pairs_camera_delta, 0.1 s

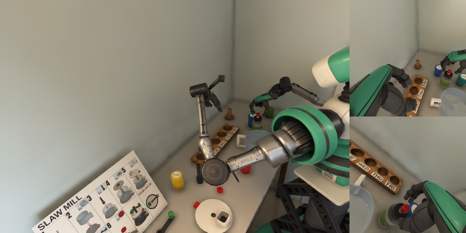R 487 -20 1169, 9 84 54, -79 -27 56, 43, tips 15 18 124, 24 76 125, 7 75 125, -10 40 66, -21 39 60. L 221 -48 1007, 61 64 47, 10 53 -84, 34, tips 15 -23 124, 24 -71 125, 6 -71 125, -10 -40 66, -22 -39 60. Base. Camera 1692, -14 -84 -53

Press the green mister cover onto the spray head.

R: position x=-2 y=-17 z=-12 grip=+1 thumb thumb_x=+0 thumb_y=+0 thumb_z=+0 index index_x=+0 index_y=+0 index_z=-1 middle middle_x=+0 middle_y=+0 middle_z=+0 ring ring_x=+0 ring_y=+0 ring_z=+0 little little_x=+0 little_y=+0 little_z=+0 | L: grip=-1 thumb thumb_x=+0 thumb_y=+0 thumb_z=+0 index index_x=+0 index_y=+0 index_z=+0 middle middle_x=+0 middle_y=+0 middle_z=+0 ring ring_x=+0 ring_y=+0 ring_z=+0 little little_x=+1 little_y=+0 little_z=+0
